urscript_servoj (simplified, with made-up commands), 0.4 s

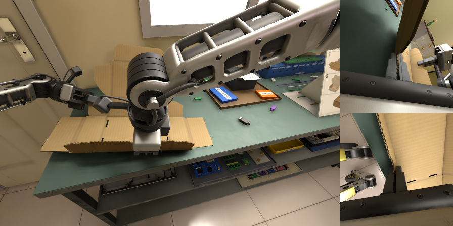R joints 118 3 -106 111 -81 60 5, 324 92 843, 18 19 -97, 96 18 21, 2. L joints 79 69 -91 82 -17 70 -54, 466 252 858, 7 -95 -30, -72 -26 65, 3. Torso joints 254. Base. Head 6 41. Camera 124 8 1134, 75 8 -66, 10 -99 0
right: servoj([2.0672, 0.0479, -1.8447, 1.9386, -1.4096, 1.0408, 0.0821])
right: rq_move(249)
left: servoj([1.3737, 1.2064, -1.5892, 1.4282, -0.2943, 1.2220, -0.9431])
left: rq_move(249)
set_torso([0.254])
set_base([0.000, 0.000, 0.0000])
set_head([0.1003, 0.7208])

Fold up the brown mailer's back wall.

right: servoj([2.0644, -0.0092, -1.8545, 1.8951, -1.3921, 1.0781, 0.0810])
right: rq_move(254)
left: servoj([1.2824, 1.2653, -1.5296, 1.5038, -0.2817, 1.1613, -1.2705])
left: rq_move(255)
set_base([0.000, 0.000, -0.0002])
set_head([0.0977, 0.7196])
